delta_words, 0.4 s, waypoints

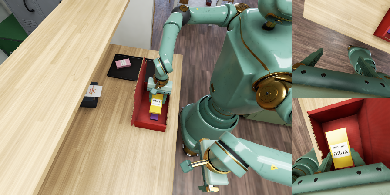R 79 654 394, -4 98 -21, -98 0 18, 55. L 198 539 71, 0 100 0, 3 0 100, 110. Base. Camera 731, 3 85 53, 100 -4 0

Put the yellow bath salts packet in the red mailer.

R left 2 down 41 cw 1 close 10 L right 0 B500500500
